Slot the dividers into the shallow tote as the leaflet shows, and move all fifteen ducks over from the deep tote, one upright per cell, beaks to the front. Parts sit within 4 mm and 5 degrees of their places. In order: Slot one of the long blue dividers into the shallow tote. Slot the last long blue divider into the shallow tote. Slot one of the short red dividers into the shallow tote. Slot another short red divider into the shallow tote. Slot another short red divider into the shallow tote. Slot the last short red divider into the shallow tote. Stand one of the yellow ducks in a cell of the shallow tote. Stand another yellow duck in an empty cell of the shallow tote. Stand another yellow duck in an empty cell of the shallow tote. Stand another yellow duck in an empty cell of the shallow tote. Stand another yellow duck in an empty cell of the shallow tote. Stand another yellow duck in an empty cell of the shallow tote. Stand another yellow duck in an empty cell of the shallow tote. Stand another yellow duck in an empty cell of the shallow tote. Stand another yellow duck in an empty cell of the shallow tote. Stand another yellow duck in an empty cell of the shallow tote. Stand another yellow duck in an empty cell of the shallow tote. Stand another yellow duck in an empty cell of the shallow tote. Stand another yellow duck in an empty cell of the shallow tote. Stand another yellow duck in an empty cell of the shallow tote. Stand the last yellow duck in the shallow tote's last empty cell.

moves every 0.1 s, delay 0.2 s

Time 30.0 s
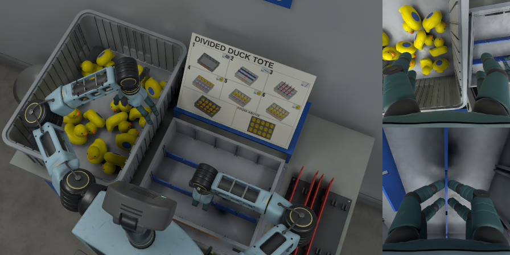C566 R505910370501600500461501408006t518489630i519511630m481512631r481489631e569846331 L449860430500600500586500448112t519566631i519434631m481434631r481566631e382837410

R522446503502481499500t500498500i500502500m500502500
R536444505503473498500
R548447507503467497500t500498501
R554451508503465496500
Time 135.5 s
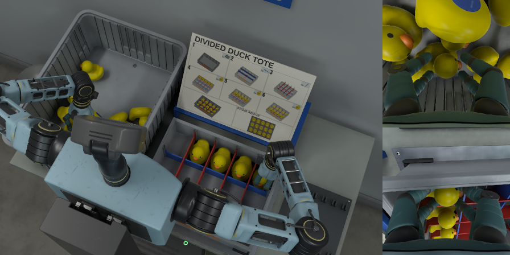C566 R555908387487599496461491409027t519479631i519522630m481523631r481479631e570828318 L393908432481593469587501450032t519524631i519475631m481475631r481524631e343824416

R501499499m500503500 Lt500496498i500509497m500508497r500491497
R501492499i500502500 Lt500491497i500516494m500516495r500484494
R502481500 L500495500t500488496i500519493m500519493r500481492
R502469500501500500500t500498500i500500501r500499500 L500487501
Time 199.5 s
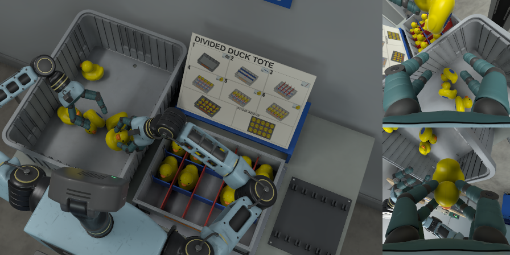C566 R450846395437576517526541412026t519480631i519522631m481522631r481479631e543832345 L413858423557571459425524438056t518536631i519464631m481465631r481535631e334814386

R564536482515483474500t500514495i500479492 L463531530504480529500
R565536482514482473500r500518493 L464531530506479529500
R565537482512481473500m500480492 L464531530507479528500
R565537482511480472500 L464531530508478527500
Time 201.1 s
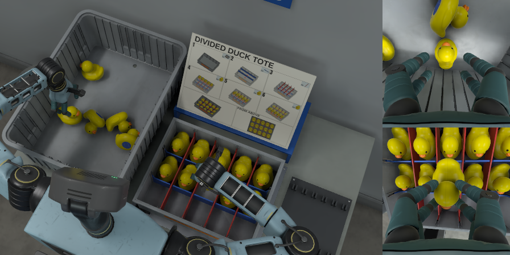C566 R508882378500597526592510462026t519480631i519522631m481522631r481479631e563826311 L383893450500600500475500403056t518536631i519464631m481465631r481535631e338818391

R499529499 L500501499t500496500i500504500m500503500r500496500
R499536500500499499500 L500502499t500495499i500507499m500507499r500493499
R499539499i500484495m500484495r500514496 L500507499t500499500i500500501m500499500r500500501
R500538499t499512496i500482494m500482494r500516495 L500513499m500499500
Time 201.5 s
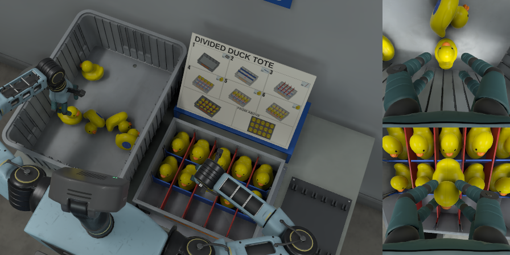C566 R508889378501597525592509462026t519480631i519522631m481522631r481479631e562830311 L383893450500600500475500403047t518532631i519468631m481469631r481531631e339819391

R500534498501500500500t499513496i500480493m500480493r500518494e496509501 L500523499500501500500
R500530498t500514495i500479492r500519493 L500531499i500499500
R500523499t500512496i500482494m500482494r500515494 L501531498
R500518499t499510497i500485495m500486495r500512496 L500525498
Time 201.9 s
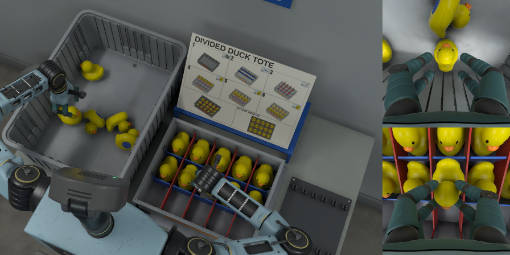C566 R508903378501597525593508463026t519480631i519522631m481521631r481480631e560834312 L383900450500600499474499403046t518531631i519468631m481469631r481531631e340821392

R500512499 L500517498
R501508498 L500511499
hold
Ri500484495m500484495r500514495
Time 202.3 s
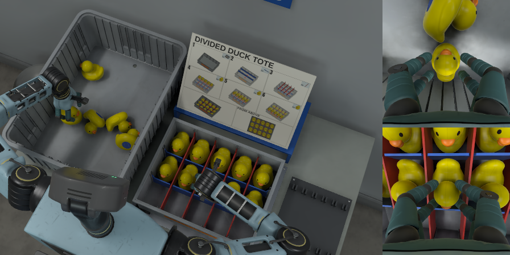C566 R507908378501597526593509463026t519480631i519522631m481522631r481480631e559835312 L383908450500600499474499404046t518531631i519469631m481469631r481531631e342823392

R500502499t500512496i500482494m500482494r500516494
Rt500513495i500480492m500481493r500518493
Ri500479492m500480492
hold
Rt499513496m500480493
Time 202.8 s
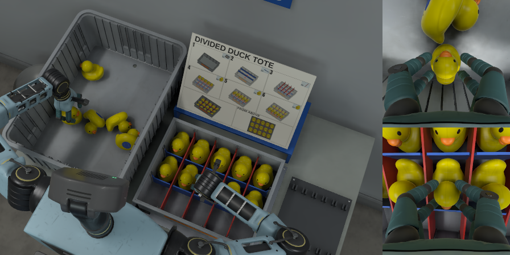C566 R507909378501597526593509463025t519480631i519522631m481521631r481480631e559836312 L383908450500600500474500404046t518531631i519469631m481469631r481531631e342824392

hold
L500499500
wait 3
R501502499t500507498i500489497m500490497r500509497 Lt500489500i500512500m500512500r500488499
Rt501500500i500499500m500499500r500499500 L500500499
Rt500498500i500502500m500502500r500498500 Lt500489500i500512500m500512500r500487500
R500501499t500496500i500504500m500504500r500496500 L500501499t500499500i500504499m500503499r500496499
R500497498t499496500i500504500m500504500 Lt500495498i500510497m500510497r500490497
R500490496r500497500 L500499499t500490496i500517493m500517493r500483493
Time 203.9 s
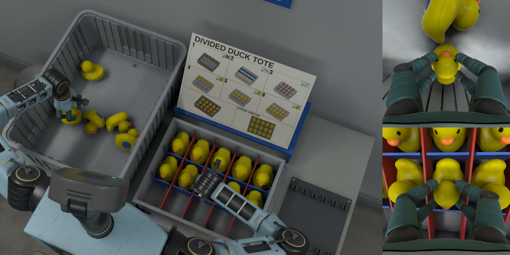C566 R508909378501597526593509463029t520478631i519523631m481523631r481478631e559836312 L383908450500600500474500404028t518522631i519477632m481477632r481522632e342824393

R500478494t499498500i500501500 L500491499t500488496i500519493m500519493r500481493
R501469491499500501500 L501480499i500518493
R503461491499499503500t500499500r500499500 L502463498t500490497i500517494
R508457492498499505500t500499500r500499500 L505450494500502500500
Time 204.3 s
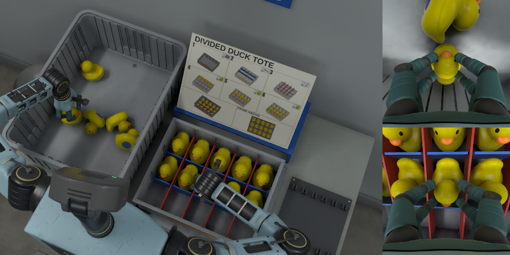C566 R507903377501597526592509463036t519474631i519526631m481526631r481474631e561833310 L383906450500600500474500404026t519521630i519479631m481478630r481521631e341823392

R514455496497499506500 L515442486500508500500m500517494
R520455500497498506500 L526441477500515500500
R523456502497498506500 L538446468500521501500
R525457503497498506500 L545454461499524501500
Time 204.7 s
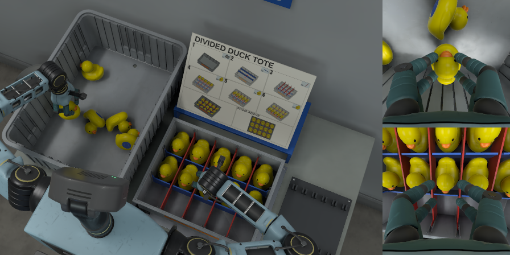C566 R510890375495597524592513464037t519474631i519526631m481526631r481474631e564825304 L386890447501600500469501405025t519521630i519479631m481478630r481521631e337817389

R525457504497499506500 L550459456499525500500
R524457504498499506500 L552463454499526500500e509496512
R522460504498499505500 L553464454499526500500
R520464503498498505500 L553464453499526500500
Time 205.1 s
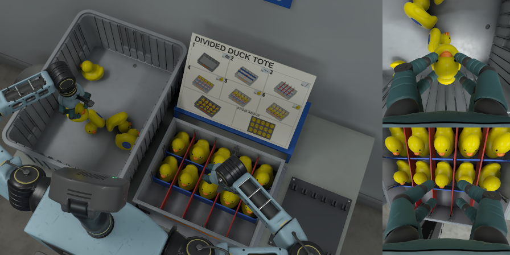C566 R519875376488597521592519465037t519473631i519526631m481526631r481474631e566818299 L401874434500600501444501417025t519521630i519479631m481478630r481521631e338815391

R516472502 L553465453499526500500
R511480501499499503500 L554467452499526500500
R506489500 L556473452499527500500
L557479450499527500500e551502534
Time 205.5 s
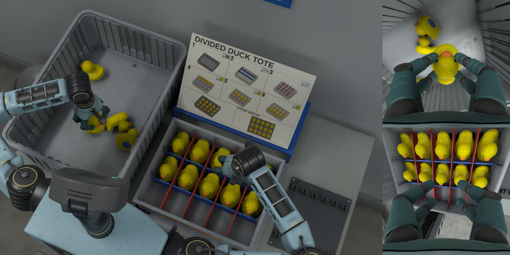C566 R525863377483597519591523466037t519473631i519526631m481526631r481474631e566815296 L419862418500600501421501438025t519521630i519479631m481478630r481521631e347816399

L558487449499527500500e560500533
Re501498501 L559493448499527499500e567499528
L559500448499526499500e569495524
L558505448499527499500e572493517
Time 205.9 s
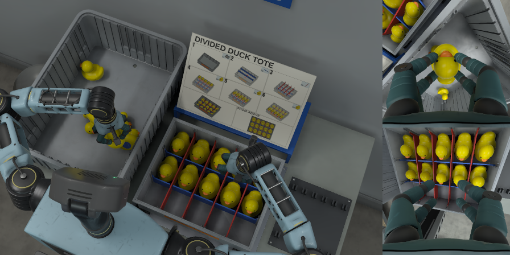C566 R526861377481597518591524467037t519473631i519526631m481526631r481474631e566814296 L441855398499600501405500470025t519521630i519479631m481478630r481521631e367816410

L556516449500527500500
L554526451500527499500
L551536454499527499500
L547543457499526499500
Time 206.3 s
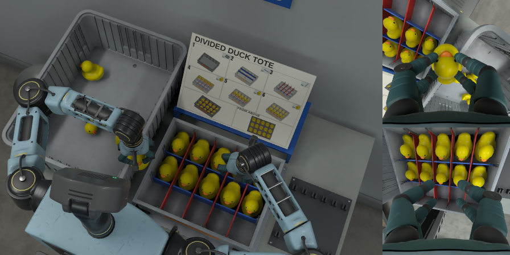C566 R527861377481597518591524467037t519473631i519526631m481526631r481474631e566814296 L458858382499600501400499497025t519521630i519479631m481478630r481521631e393815413

L541546462499524499500
L535544467500521498500
L526536475500516498500
L518526483500511498500
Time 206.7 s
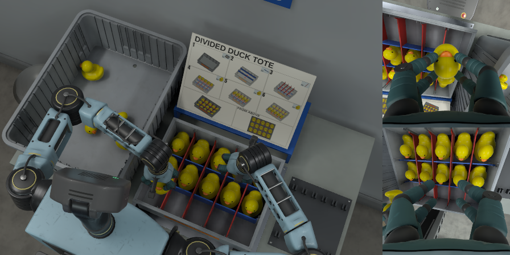C566 R527861377481597518591524467037t519473631i519526631m481526631r481474631e566814296 L475875367498600500404498530025t519521630i519479631m481478630r481521631e412823408

L509515490
hold
L500502498500501499500
L499500499
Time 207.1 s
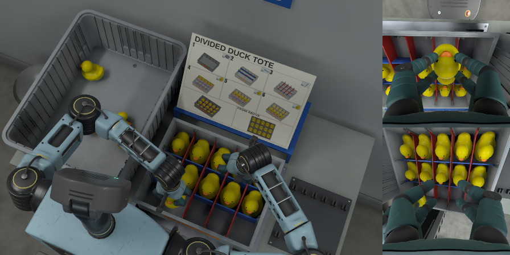C566 R527861377481596518591524467037t519473631i519526631m481526631r481474631e566814296 L479882362499600500408499538025t519521630i519479631m481478630r481521631e417826406

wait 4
R498499500 L498500500
R497499500
hold
L498500499
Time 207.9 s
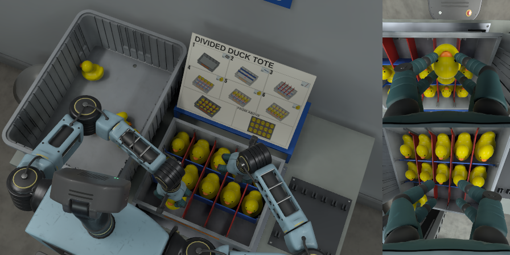C566 R526861377481596518591524467037t519473631i519526631m481526631r481474631e566814296 L479882362500600500408500539025t519521630i519479631m481478630r481521631e417826406

hold
hold
hold
L498507500
L498516499500500499500i501517494m501517494r501481493
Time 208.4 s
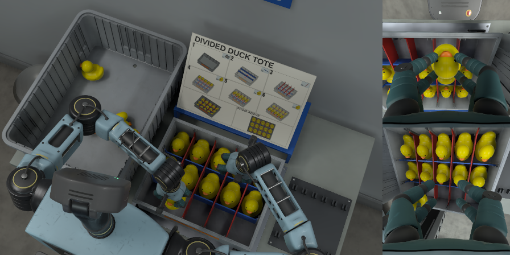C566 R526861377481596518591524467037t519473631i519526631m481526631r481474631e566814297 L479882362500600500408500539025t519521630i519479631m481478630r481521631e416826406

L497527499
L497535499501500499500
L498538499
L498537499501501499500
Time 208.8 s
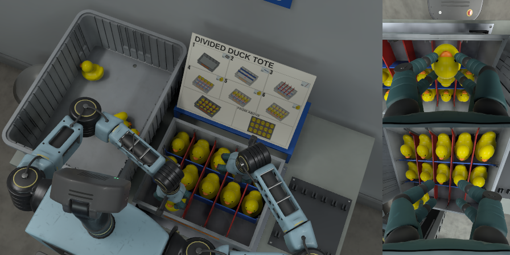C566 R526861377481596518591524467037t519473631i519526631m481526631r481474631e566814297 L479890362500600500408500539025t519521630i519479631m481478630r481521631e416829405

L499533499
L498528499e499509496
L499522500e500506497
L498517499
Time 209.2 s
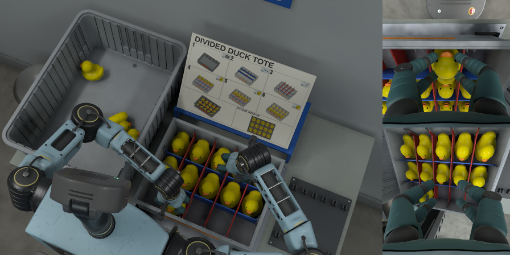C566 R526861377481596518591524467037t519473631i519526631m481526631r481474631e566814297 L479903362501600501408500540025t519521630i519479631m481478630r481521631e415834403

L499512500
L499508499i501517494m501517494r501481493
Li501517494m501517494r501481493
Li501517494m501517494r501481493
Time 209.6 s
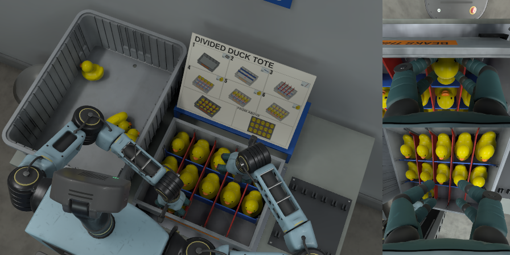C566 R526861377481596518591524467037t519473631i519526631m481526631r481474631e566814297 L478908362501600501408501540025t519521630i519479631m481478630r481521631e415836402

Li501517494m501517494r501482493
Li501517494m501517494r501482493
Li501517494m501517494r501482493
Li501517494m501517494r501482493
L499501500t500495499i501509498m501509498r501491497
Lt500501500i500501500m500501500r500501500
Lt500502500i500498500m500498500r500502500
Lt500504500i500496500m500496500r500504500
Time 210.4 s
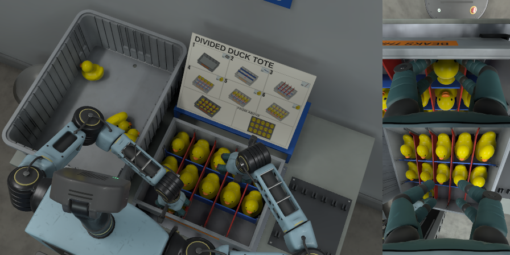C566 R526861377481596518591524467037t519473631i519526631m481526631r481474631e566814297 L479908362501600501408501540028t519522630i519478631m481477631r481523631e415836402

L498496499t500504500i500495500m500495500r500504500
L498488499
L499472501499495500500t500502500i500497500m500498500r500503500
L498456503497487501500t500502500i500498500m500499500
L497444513494473503500i500498500m500499500
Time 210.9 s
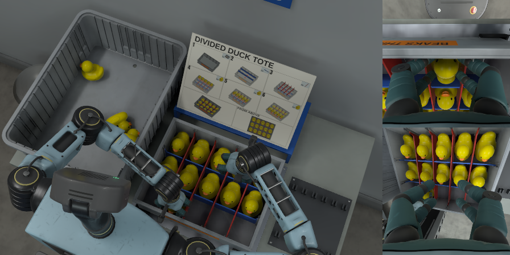C566 R526861377481596518591524467037t519473631i519526631m481526631r481474631e566814297 L478906362501600501408501540036t519526630i519474631m481473631r481526631e415835403

L496438526491457506500t500502501r500501500
L495443542489445509500m500499500e481483512
L493454555489439513500e480485511
L492472565489437515500e482489508
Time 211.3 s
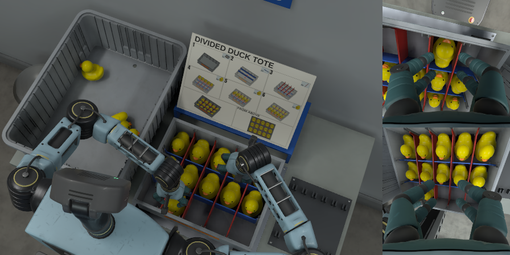C566 R526861377481596519591524467037t519473631i519526631m481526631r481474631e566814297 L478885369497600491400497496040t519528631i519472631m481472631r481528631e410830407

L491492571490437518500
L490511567492440519500
L490527554494447519500
L491533534496460516500
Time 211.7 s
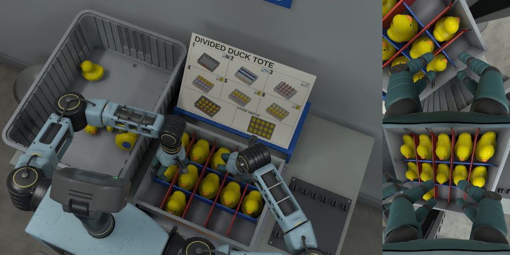C566 R526861377481596518591524467037t519473631i519526631m481526631r481474631e566814296 L476879392490596474432474432041t519529631i519472631m481472631r481528631e405827409

L493532514498476510500
L495523502
L496513497
L498505498
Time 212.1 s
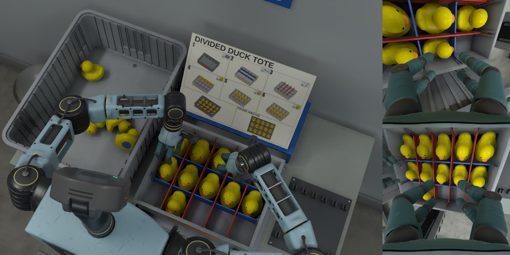C566 R526861377481596518591524467037t519473631i519526631m481526631r481474631e566813296 L474889401486593466464463414041t519529631i519471631m481472631r481528631e406832407

hold
hold
hold
L498507497500499500500t500503500i500497500m500497500r500503500
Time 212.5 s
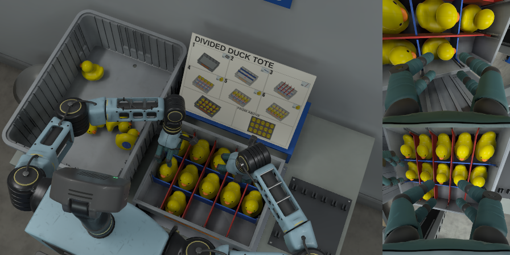C566 R526861377481596518591524467037t519473631i519526631m481526631r481474631e566813296 L474891400487593466465464413041t519529631i519471631m481472631r481528631e406832407

L496515494500498500500
L495526490
L494531488501498500500
L495530488e497511496
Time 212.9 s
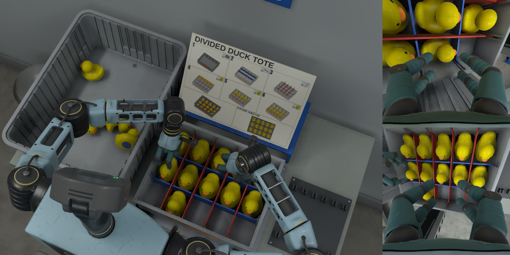C566 R526861377481596518591524467037t519473631i519526631m481526631r481474631e566813296 L473896399487593466467464413046t519531631i519469631m481470631r481530631e405834407

L496523491
L496516494
L497510496
L498506497
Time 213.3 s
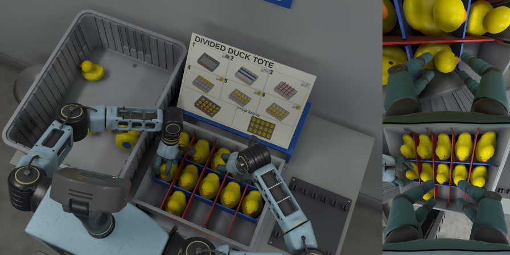C566 R526861377481596518591524467037t519473631i519526631m481526631r481474631e566814296 L472905395487593467468464412046t519531631i519469631m481469631r481531631e404838405

hold
hold
hold
Lt500494500i500506500m500505500r500495500
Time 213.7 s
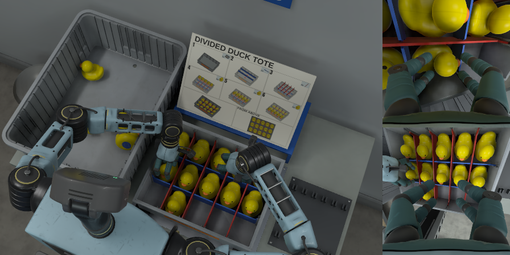C566 R526861377481596518591524467037t519473631i519526631m481526631r481474631e566814296 L472906395487593467468464412046t519531631i519469631m481469631r481531631e404839405

L499500499t500488500i500512500m500511500r500489500
Lt500488500m500511500r500489500
L498501499t500495500i500507500
Lt500497499i500505499m500505499r500495499
L499500500t500493497i500511496m500512496r500489496
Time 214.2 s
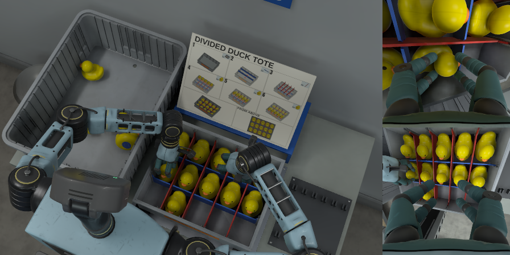C566 R526861377481596518591524467037t519473631i519526631m481526631r481474631e566814296 L472907395487593467468464412026t519521631i519479631m481478631r481522631e404839405

L499499500500501500500t500488495i500518493m500518493r500481493
L498499500500503500500
L498500499500504499500i500516494m500517494
L498502499500504499500t499493498i500513495m500514495r500486495
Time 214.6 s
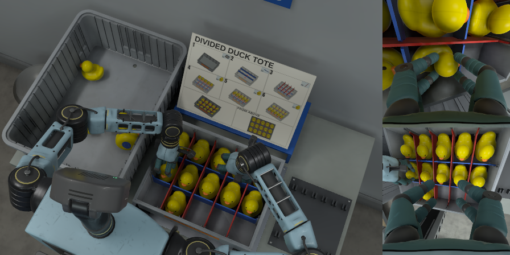C566 R526861377481596518591524467037t519473631i519526631m481526631r481474631e566814296 L471907395487593467466464413022t519519630i519481630m481479630r481521630e404839405

L498503499t499495499i500510497m500511497r500489497
L498503500i500511496m500512496r500488496
R499500500 Lt500492498i500512496m500514496r500486496
L498503500t500491497i500514495m500516495r500483494
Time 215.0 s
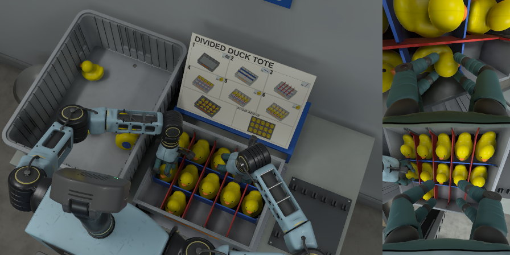C566 R526861377481596519591524467037t519473631i519526631m481526631r481474631e566814296 L471907395486593467463464414022t519519630i519481630m481480630r481521630e404839405

Lt500490497i500515495r500482494
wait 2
L498504500t500495499i500507498m500508498r500491498
Lt499500500i500499500m500499500r500500499
Lt500502500i500498500m500498500r500502500
L498502500t500504500i500496500m500496500r500504500
L499495502t500509500i500490500m500490500r500509500
L500484505t499511501i500487501m500489501r500510501
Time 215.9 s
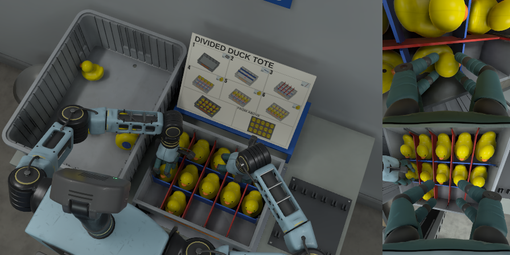C566 R526861377481596518591524467037t519473631i519526631m481526631r481474631e566814297 L471907395486593467463464414026t519522630i519479630m481478630r481524630e405839405

L502465509t499510501i500491501m500492501
L502449512500501499500t499504501r500503501
L500435513500502497500m500499500r500499500e495472512
L496426512500504496500t500499500e491468513
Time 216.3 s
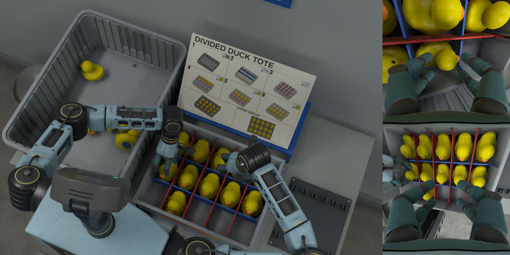C566 R526861377481596518591524467037t519473631i519526631m481526631r481474631e566814296 L472898398487594467463465414048t519533631i519469631m481469631r481533631e404835407

L492421510500505495500r500499500e486467512
L487421510500506495500e485469510
L475429517500506494500e474468509
L462441525500507494500e464465508
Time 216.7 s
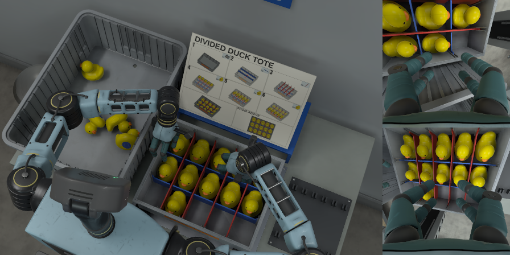C566 R526861377481596518591524467037t519473631i519526631m481526631r481474631e566814296 L471872402491594468457468416047t518532631i519469631m481469631r481532631e399824411

L448461535500506494500e453473504
L439479541500506494500
L434495545500506494500
L432504546501506494500
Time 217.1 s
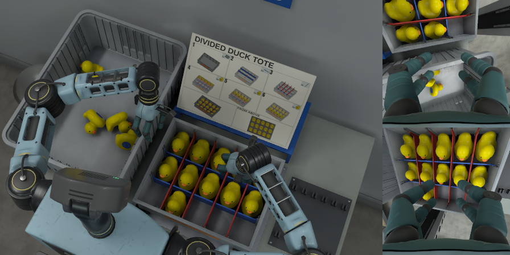C566 R526861377481596519591524467037t519473631i519526631m481526631r481474631e566814296 L453856415497595469447473420047t518532631i519469631m481469631r481532631e384815413

L433515545501506495500
L435525544502506495500
L438535542502506495500
L440541541502505495500e473507487
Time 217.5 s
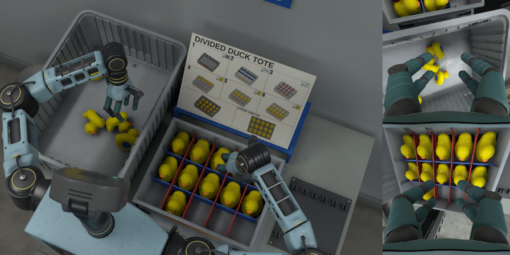C566 R526861377481596518591524467037t519473631i519526631m481526631r481474631e566814296 L434860430502595470441477423047t518532631i519469631m481469631r481532631e367816410

L442544539502505495500
L442545539502505495500
L443547538503506495500
L444548537503506495500
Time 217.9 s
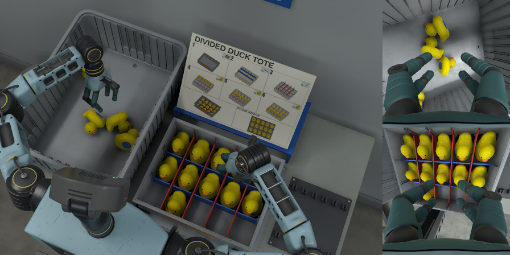C566 R526861377481596518591524467037t519473631i519526631m481526631r481474631e566814296 L415874445507595471435482427047t518532631i519469631m481469631r481532631e358819406

L451550530503505496500
L460551522503504497500
L474544512503503498500
L485533505
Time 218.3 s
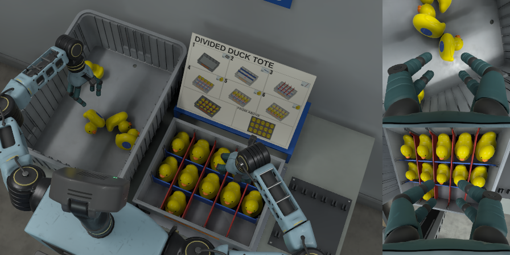C566 R526861377481597518591524467037t519473631i519526631m481526631r481474631e566814296 L399891457511595472429487430047t518532631i519469631m481469631r481532631e359824405

L493519501
L497509499
hold
hold
